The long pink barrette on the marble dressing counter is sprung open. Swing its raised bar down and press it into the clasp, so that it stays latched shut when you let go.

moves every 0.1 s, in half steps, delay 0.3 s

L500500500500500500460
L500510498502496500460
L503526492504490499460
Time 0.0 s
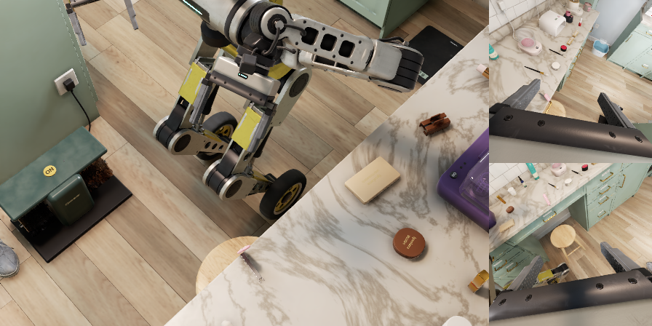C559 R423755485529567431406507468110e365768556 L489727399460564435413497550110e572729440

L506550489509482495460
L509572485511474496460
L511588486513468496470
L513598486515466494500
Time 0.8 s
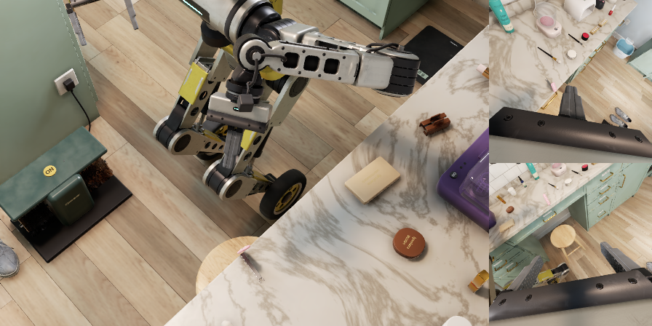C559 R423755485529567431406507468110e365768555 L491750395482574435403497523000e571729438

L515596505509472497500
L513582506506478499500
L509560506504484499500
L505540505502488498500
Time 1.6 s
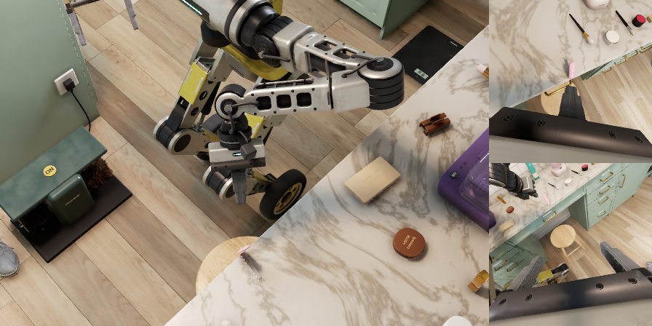C559 R423755485529567431406507468110e365768555 L497785396508580441401500487000e564729431

hold
L499512484
L496524465
L493538446
L490544437
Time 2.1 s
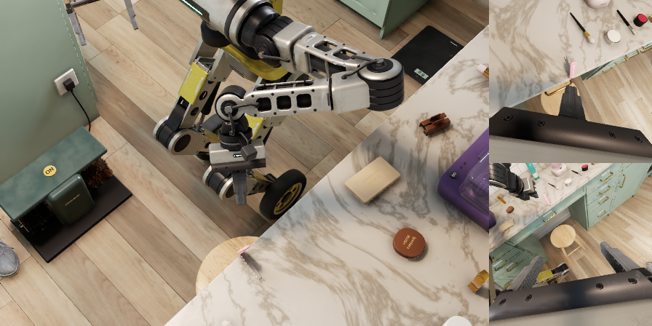C559 R423755485529567431406507468110e365768555 L497786396507580441401500487000e564729431

L496542438500500500500
L505532446
L513522460
L518516469
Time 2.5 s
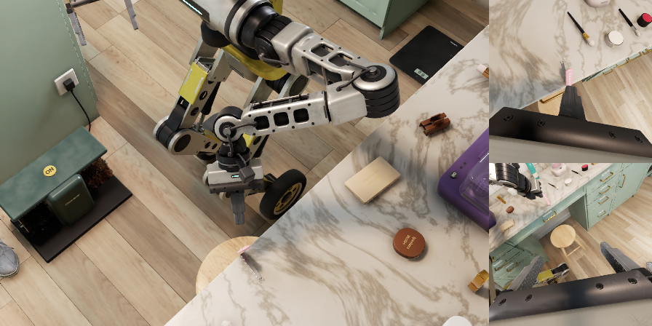C559 R423755485529567431406507468110e365768555 L496792388508580441401500487000e561731427

L519514471
L519516473
L519520475
L516524476
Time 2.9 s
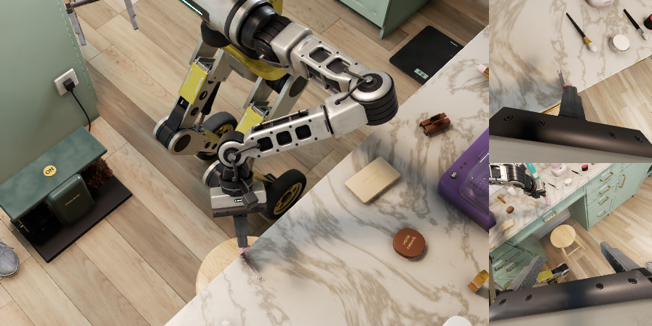C559 R423755485529567431406507468110e365768555 L498799377508580441401500487000e561734426

L514526476
L514528480e503522496
L513530486
L508532489
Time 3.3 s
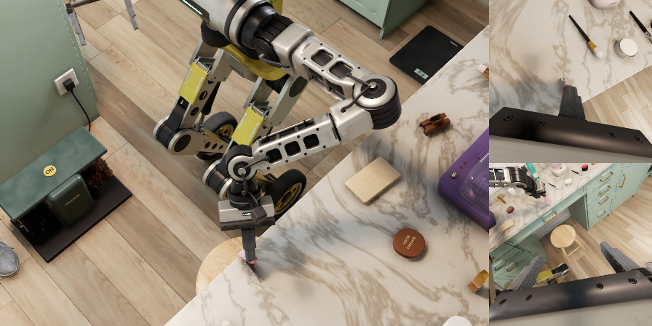C559 R423755485529567431406507468110e365768556 L502803371508580441401500487000e563738426

L505528493
L503522494
L500516498
L500514500
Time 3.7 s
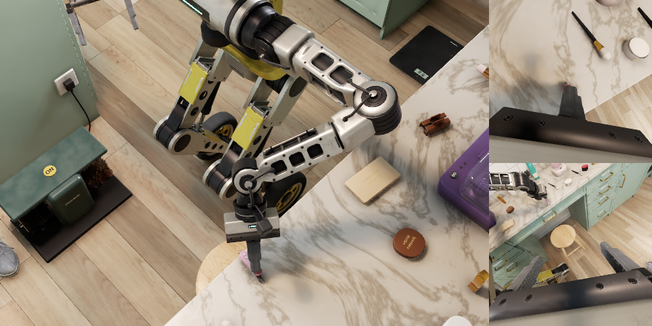C559 R423755485529567431406507468110e365768556 L504809368508580441401500487000e564742426

hold
hold
hold
L500490502502500500540
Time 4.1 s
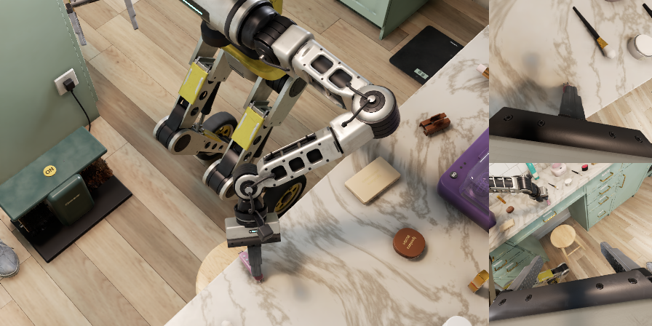C559 R423755485529567431406507468110e365768556 L505812367508580441401500487000e563744425

L501466508502500500540
L497438520500500500540
L496420536500500500520
L495420550
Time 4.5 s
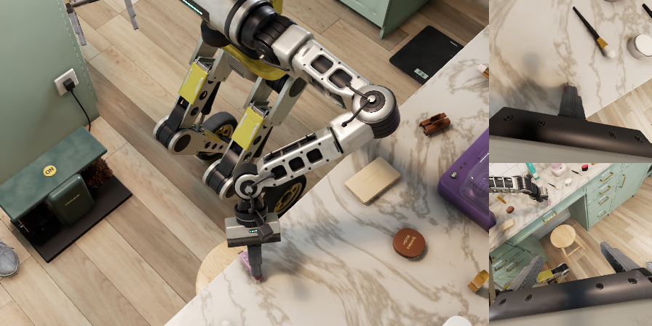C559 R423755485529567431406507468110e365768556 L505812367508580441401500487012e564744425

L494426560
L492438559
L493450554
L495466540
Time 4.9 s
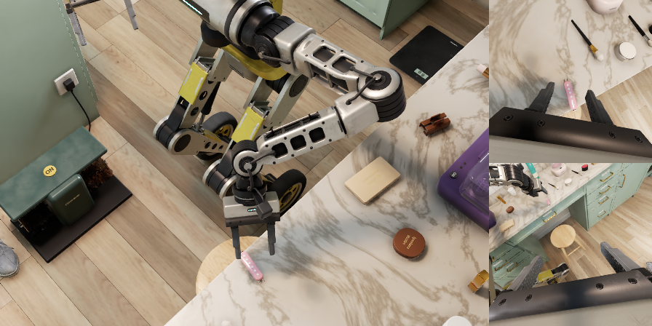C559 R423755485529567431406507468110e365768556 L504797374507580441401500487060e565734430

L498480526
L498492512
L499498504
hold
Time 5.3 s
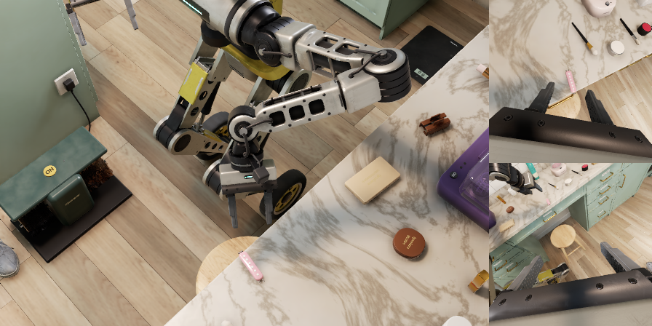C559 R423755485529567431406507468110e365768556 L502786385507580441401500487060e567727435

hold
hold
hold
hold
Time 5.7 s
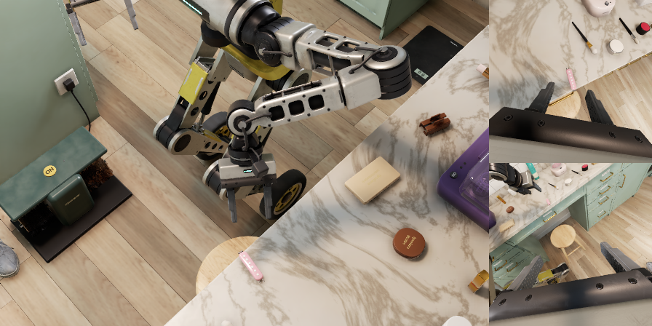C559 R423755485529567431406507468110e365768556 L502785387507580441401500487060e567726435

hold
hold
hold
hold
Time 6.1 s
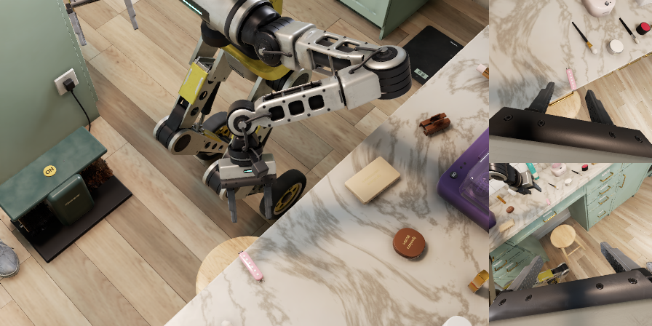C559 R423755485529567431406507468110e365768556 L502785387508580441401500487060e567726435

hold
hold
hold
hold
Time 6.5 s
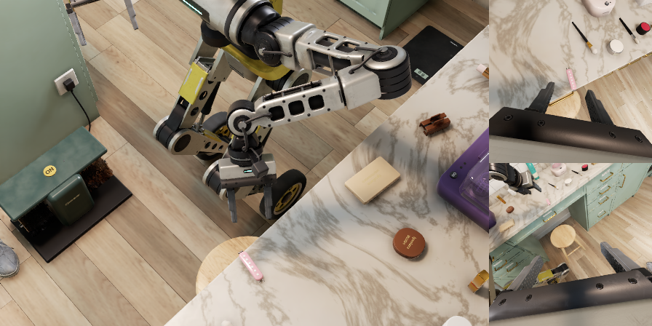C559 R423755485529567431406507468110e365768556 L502785387508580441401500487060e567726435

done
